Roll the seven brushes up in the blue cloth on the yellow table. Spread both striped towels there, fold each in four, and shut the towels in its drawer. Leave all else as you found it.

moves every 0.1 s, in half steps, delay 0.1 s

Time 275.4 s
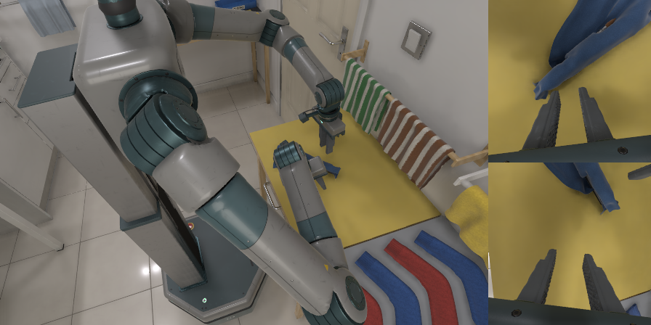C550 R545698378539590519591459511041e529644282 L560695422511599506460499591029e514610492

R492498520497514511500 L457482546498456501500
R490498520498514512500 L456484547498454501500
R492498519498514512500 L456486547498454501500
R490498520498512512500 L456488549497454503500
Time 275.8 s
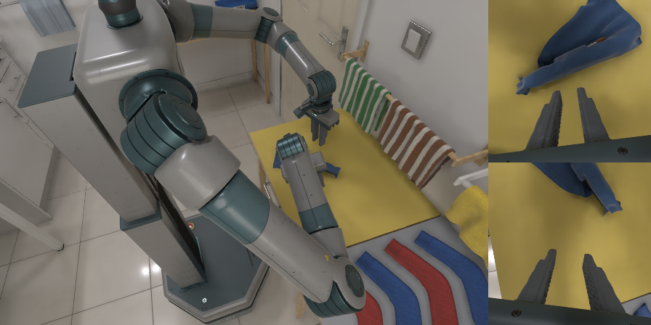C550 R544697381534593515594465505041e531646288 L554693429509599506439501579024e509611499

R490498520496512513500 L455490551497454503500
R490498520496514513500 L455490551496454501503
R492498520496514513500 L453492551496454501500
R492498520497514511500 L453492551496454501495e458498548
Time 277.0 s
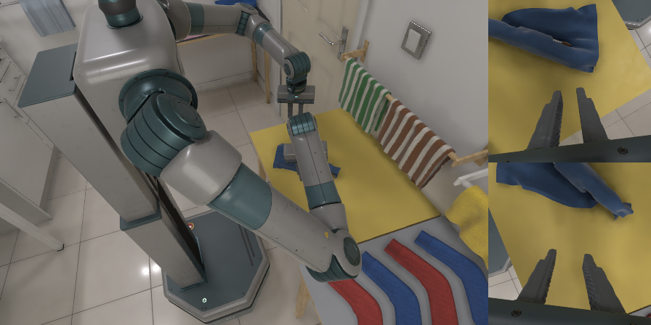C550 R541697390517598505598484486041e535649304 L534690452503600504401502517022e488613521

R493498517499512510500e522484523 L463498541498460501500
R493500515499512510500e520484523 L465498540498462501503
R493500515497510510500e521482521 L465500540498464501500
R492498514497510510500e521482521 L466500538498466501495
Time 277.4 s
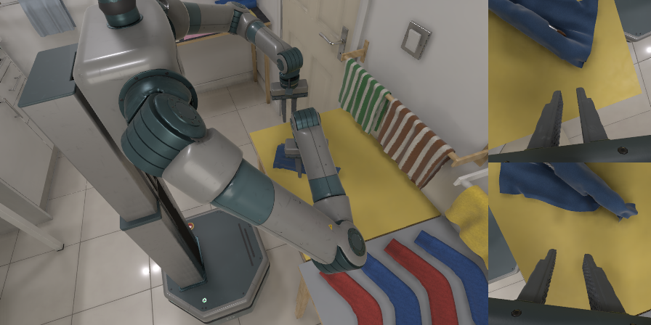C550 R540698393511599503597490479041e538647308 L529690459502600503400502495026e480613526

R492498512497508510500e520482518 L468498536498468501500
R494498513500508508500e520482517 L471498533498468501500
R495498511500508508500e519482514 L472498531498470501500
R495498509500508508500e519482514 L475500528498472499500
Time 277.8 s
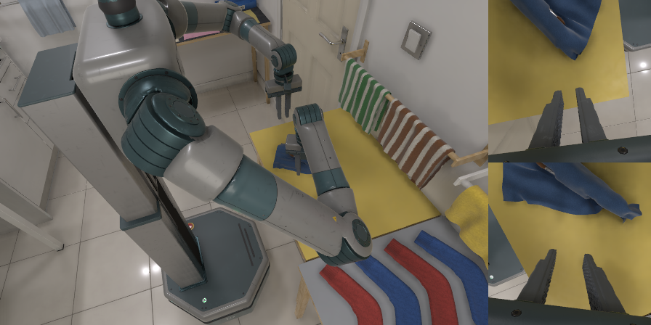C550 R539698395506600502597494475041e541645311 L524690465501600502403501477021e473613531

R495498509500508508500 L477500529498474499500
R496498507498508506500 L478500525498476499500
R496498507498506506500 L479498523499478502500
R496498507499506504500 L482498518499482502500
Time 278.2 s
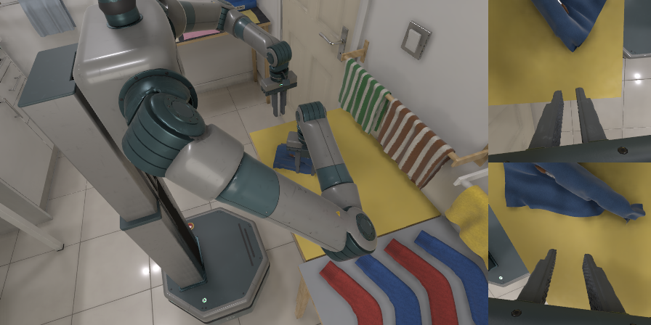C550 R538698397502600501595499470041e543643313 L520690470501600500408501462021e465612535

L488498513
L494498507500494500500
hold
hold
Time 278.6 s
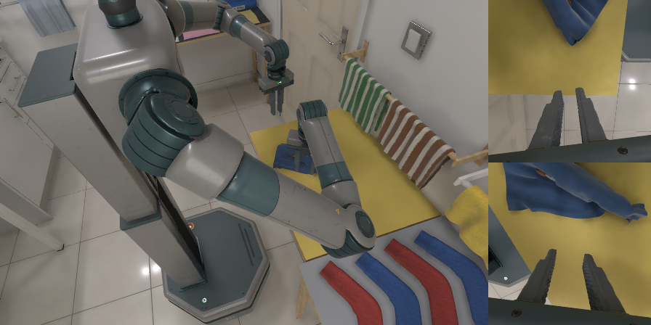C550 R538698398500600500595500468041e543643314 L518690472500600500410500456021e463612536

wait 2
R499498498
R499498496 L499498498
hold
L499498496
hold
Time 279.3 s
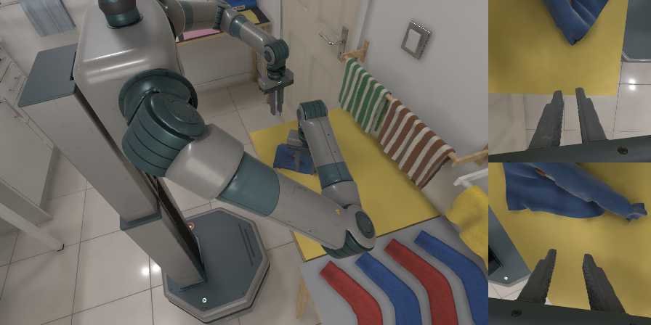C550 R538698398500600500595500468041e543643314 L518690472500600500410500456021e463612536

hold
hold
R497510510
R496522520
R493536536500502500500
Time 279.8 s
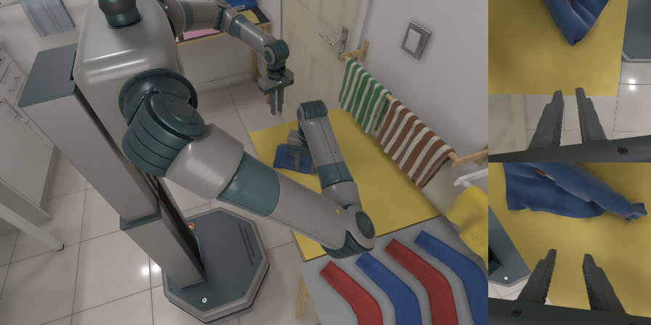C550 R538698398500600500595500468041e543643314 L518690472500600500410500456021e463612536

R492546546500504500500
R490554555
R488558559500504500500
R489560557500504500500
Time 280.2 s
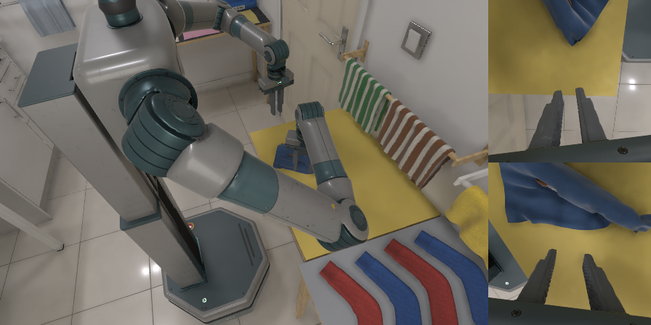C550 R537704404500600500594500467041e541646320 L518690472500600500410500456021e464612536

R491562550
R493560536500504500500
R496552522
R497536510502502499500
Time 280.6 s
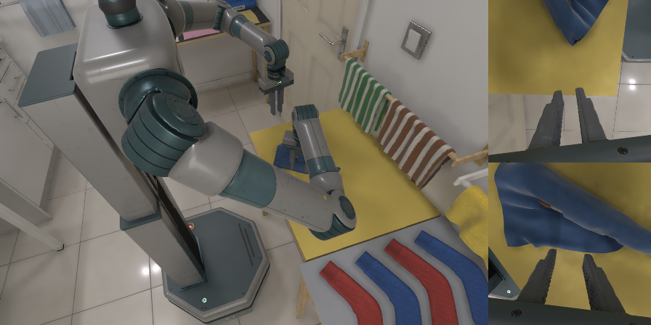C550 R535715413499600499594501465041e537651329 L518690472500600500410500456021e464612536

hold
hold
hold
hold
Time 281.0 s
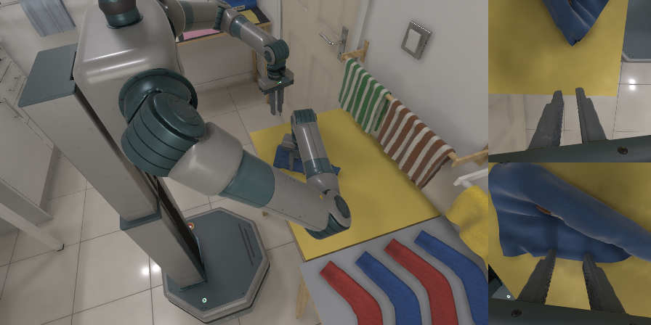C550 R535719414500600500593500464041e536652329 L518690472500600500410500456021e464612536

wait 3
R499500498
hold
R501502498
hold
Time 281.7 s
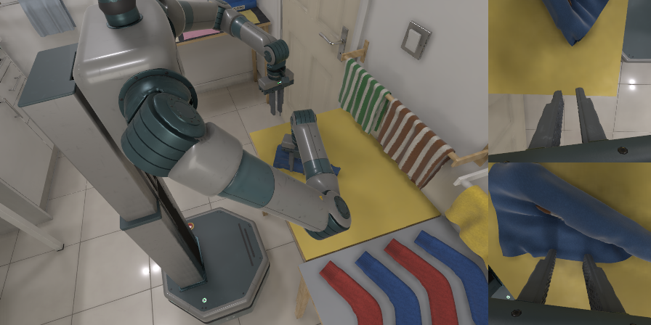C550 R535719414500600500593500464041e536652329 L518690472500600500410500456021e464612536

hold
R498500499
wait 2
R499500498500500500495
R501502496
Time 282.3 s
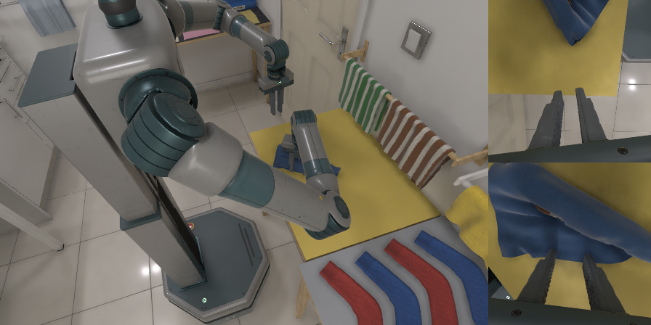C550 R535720414500600500593500464041e536652329 L518690472500600500410500456021e464612536

R503502497500500500490
R504500495
R506502495500500500494
R506502495
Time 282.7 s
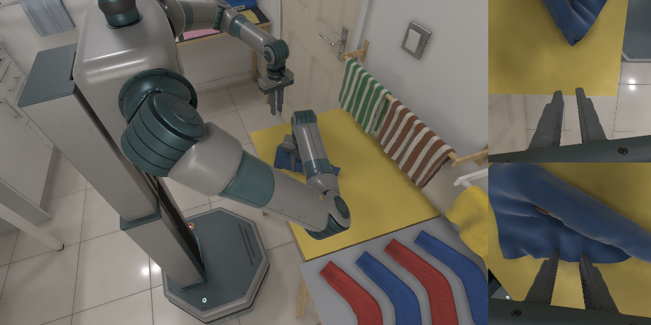C550 R536720414500600500593500464025e536652329 L518690472500600500410500456021e464612536

R506500495500500500495
R506500495
R506502493500502500495
R506502493
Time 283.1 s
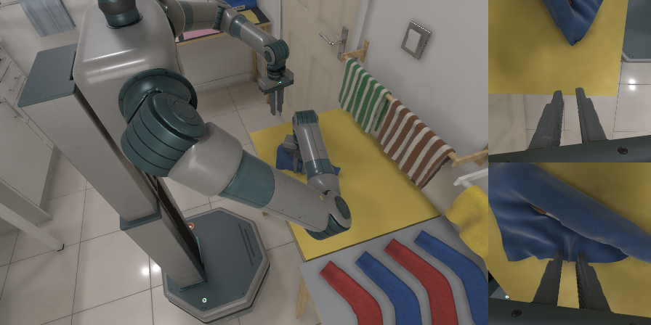C550 R537720414500600500593500464015e536652329 L518690472500600500410500456021e464612536

R506500495500500500495
R506500495500500500500
R506502495500500500497
R506500495
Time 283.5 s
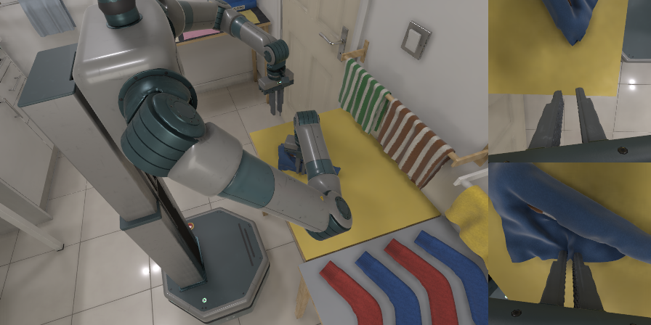C550 R538720413500600500593500464005e536652329 L518690472500600500410500456021e464612536

R506500495500500500495
R506500495
R506500495
R506502495
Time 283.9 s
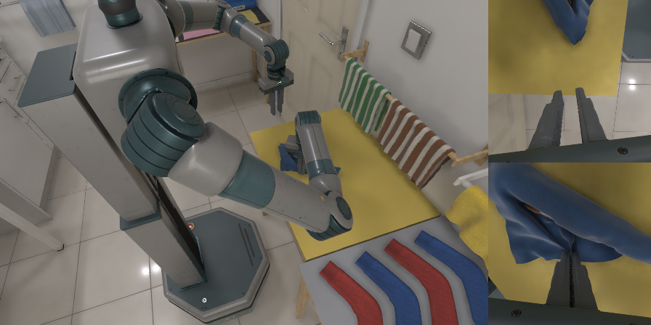C550 R539720413499600500593500464002e537651328 L518690472500600500410500456021e464612536

hold
R501500496
hold
hold
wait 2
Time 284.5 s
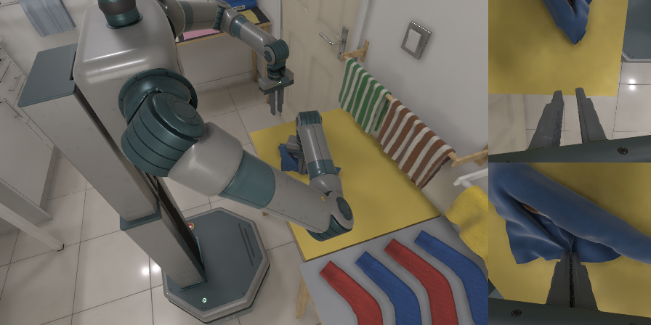C550 R539720413499600500593501464002e537651328 L518690472500600500410500456021e464612536

hold
hold
hold
hold
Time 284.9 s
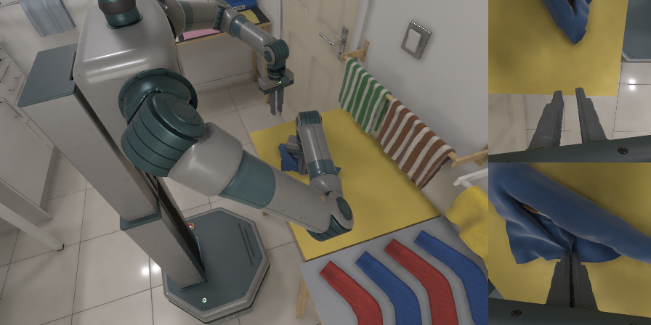C550 R539720413499600500593500464002e537651328 L518690472500600500410500456021e464612536

hold
hold
hold
R499492498500502500500
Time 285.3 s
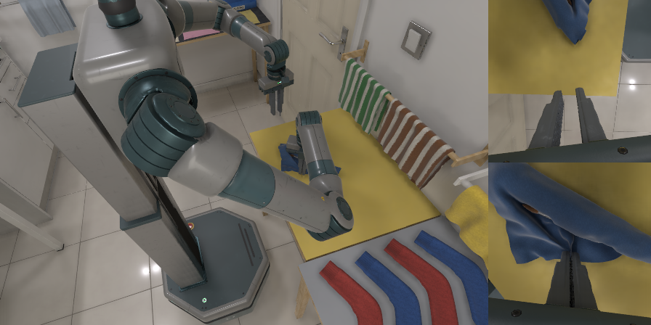C550 R539720413499600500593500464002e537651328 L518690472500600500410500456021e464612536

R501484498
R500472500500504500500
R501464502500506500500
R503458503500508500500
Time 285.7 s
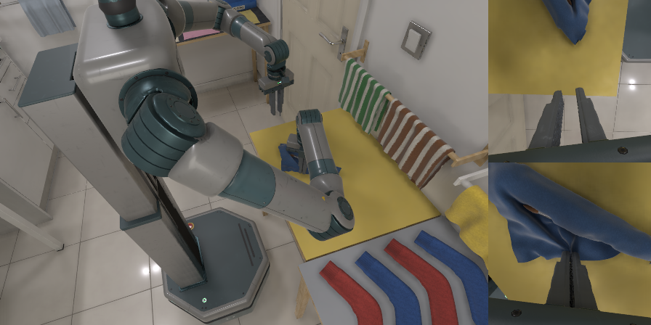C550 R539717413499600500593501462002e537650328 L518690472500600500410500456021e464612536

R505454506500508500500
R506450508500508500500
R507446511500508500500
R511446514500510500500
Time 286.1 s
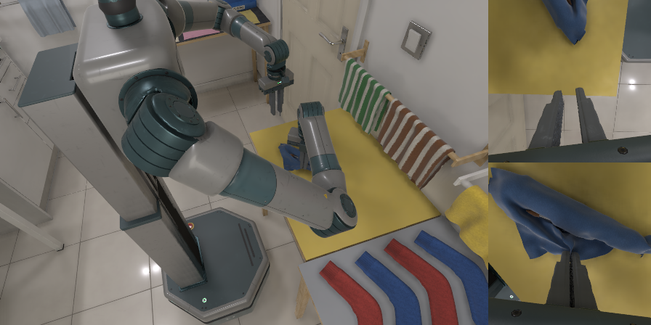C550 R540711414499600500591500459002e539649329 L518690472500600500410500456021e463612536

R514446515500510500500
R515446519501510498500
R515448519501510498500
R516452522501510498500e527466527
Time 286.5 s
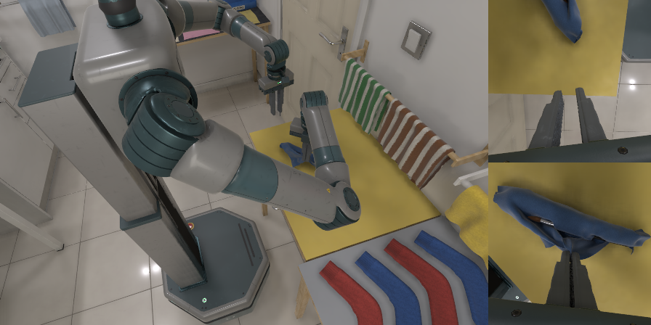C550 R542702417500600500589500454002e541647332 L518690472500600500410500456021e463612536

R516454522500508500500e536454526
R518460522500508500500e534456525
R517466520500508500500
R516472517
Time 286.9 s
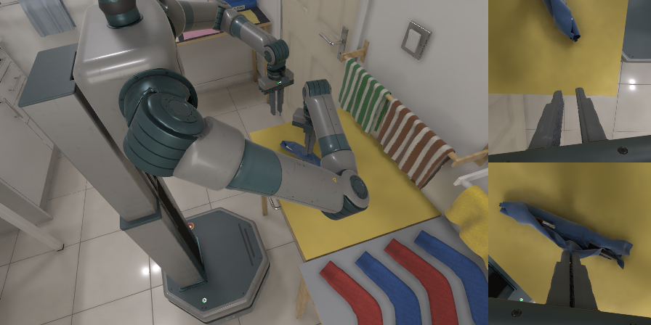C550 R545696421500600500587500450002e545641336 L518690472500600500410500456021e464612536

R512476516500506500500
R509484511
hold
hold
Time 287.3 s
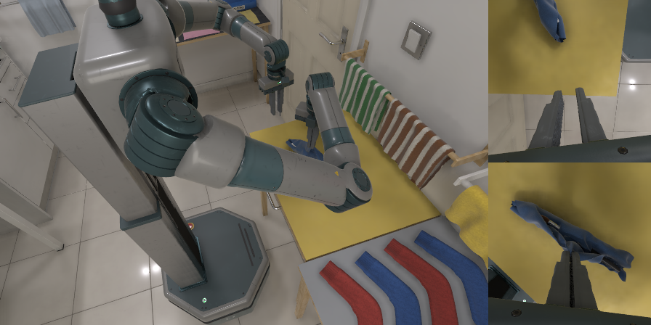C550 R547693423500600500585500448002e547638340 L518690472500600500410500456021e464612536

hold
hold
hold
hold
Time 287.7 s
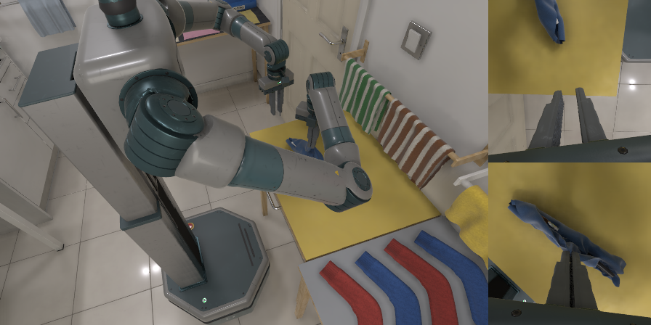C550 R547693423500600500585500448002e547638340 L518690472500600500410500456021e464612536

hold
hold
hold
hold
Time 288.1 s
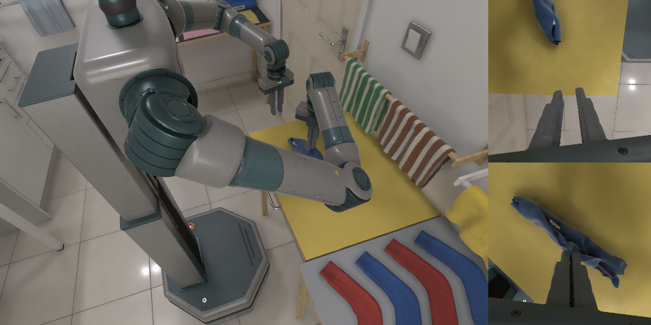C550 R547693423500600500585500448002e547638340 L518690472500600500410500456021e464612536

hold
hold
hold
hold
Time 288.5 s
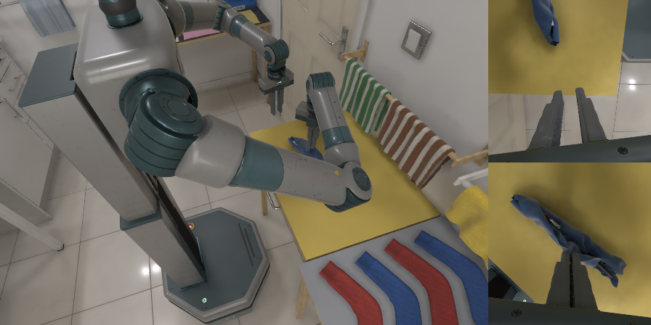C550 R547693423500600500585500448002e547638340 L518690472500600500410500456021e464612536

hold
hold
hold
hold
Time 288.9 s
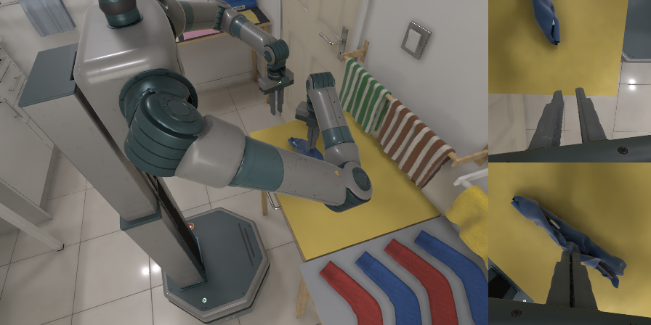C550 R547693423500600500585500448002e547638340 L518690472500600500410500456021e464612536

hold
hold
hold
hold
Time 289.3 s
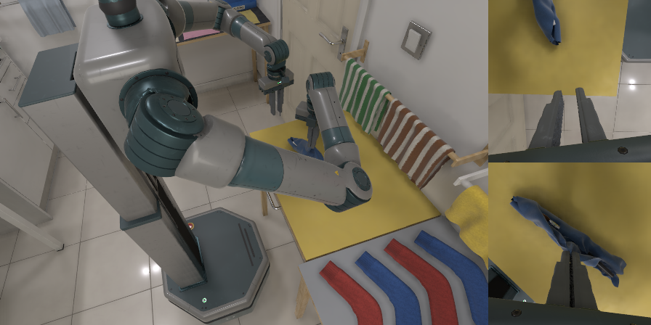C550 R547693423500600500585500448002e547638340 L518690472500600500410500456021e464612536

hold
hold
hold
hold
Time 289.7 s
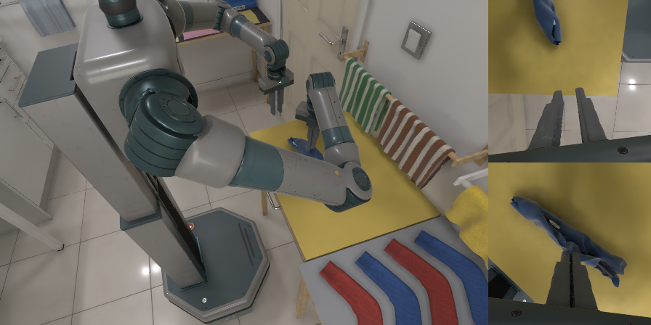C550 R547693423500600500585500448002e547638340 L518690472500600500410500456021e464612536

hold
hold
hold
hold
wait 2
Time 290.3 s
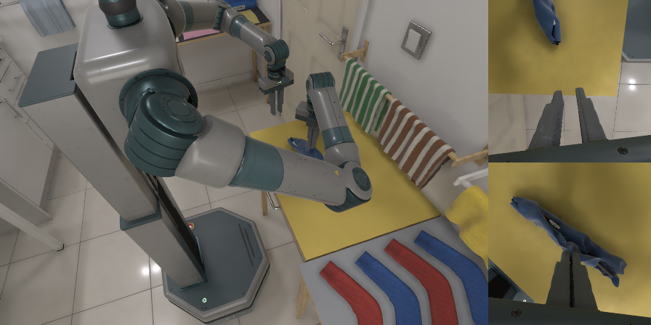C550 R547693423500600500585500448002e547638340 L518690472500600500410500456021e464612536

hold
hold
hold
hold
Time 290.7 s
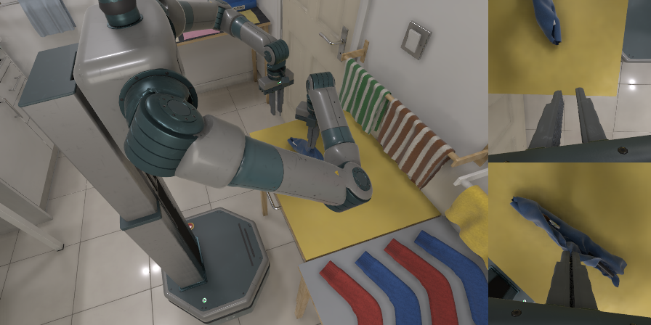C550 R547693423500600500585500448002e547638340 L518690472500600500410500456021e464612536

hold
hold
hold
hold
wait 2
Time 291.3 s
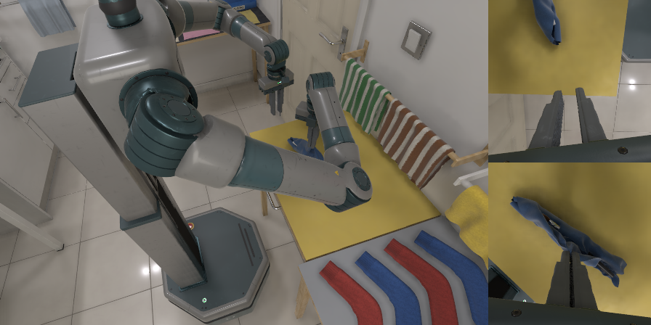C550 R547693423500600500585500448002e547638340 L518690472500600500410500456021e464612536

hold
R495502496
R491506495
R487514494
R485518493500502500500
